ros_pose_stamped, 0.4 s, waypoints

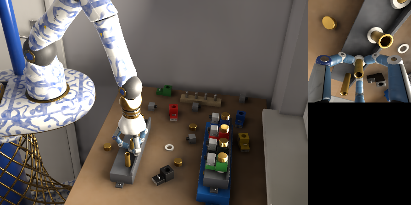R 353 -241 872, 1 0 -100, 95 -32 1, 26, tips 0 -22 132, 17 10 132, -18 10 132. Base. Camera 300 -1220 1758, 10 81 -58, 99 -13 0
pose: {position: {x: 0.3532, y: -0.2407, z: 0.8718}, orientation: {x: 0.813, y: 0.583, z: 0.002, w: 0.002}}
gripper: {position: 0.0257}
thumb: {thumb_x: 0.0000, thumb_y: -0.0221, thumb_z: 0.1324}
index: {index_x: 0.0174, index_y: 0.0096, index_z: 0.1320}
middle: {middle_x: -0.0181, middle_y: 0.0099, middle_z: 0.1325}
base: {forward: 0.0000, left: 0.0000, turn_left: 0.000}

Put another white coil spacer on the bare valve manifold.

pose: {position: {x: 0.3534, y: -0.2406, z: 0.8720}, orientation: {x: 0.813, y: 0.583, z: 0.002, w: 0.003}}
gripper: {position: 0.0280}
thumb: {thumb_x: 0.0000, thumb_y: -0.0232, thumb_z: 0.1325}
index: {index_x: 0.0185, index_y: 0.0103, index_z: 0.1321}
middle: {middle_x: -0.0201, middle_y: 0.0108, middle_z: 0.1325}
base: {forward: 0.0001, left: 0.0002, turn_left: 0.000}
